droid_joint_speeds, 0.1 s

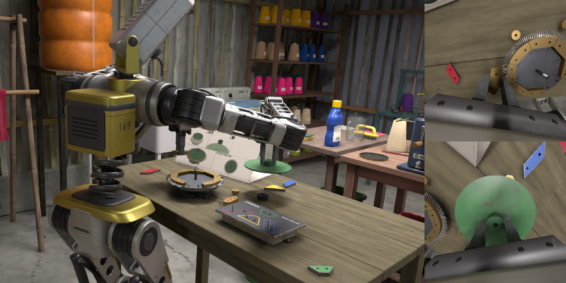R joints 67 52 -61 91 -104 100 -6, 481 -299 132, 0 0 -100, 65 -76 0, 34. L joints 97 21 -102 103 -86 80 -138, 399 33 133, 0 0 -100, -63 -78 0, 25. Torso joints 410. Base. Camera -916 -807 534, 86 46 -22, 48 -87 6

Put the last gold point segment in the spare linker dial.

[0.00, -0.01, 0.00, -0.01, 0.00, 0.00, -0.01, 0.78, 0.01, -0.65, 0.14, 0.10, 0.03, 0.07, 0.16, 0.87, 0.002, 0.000, 0.000, 0.00]
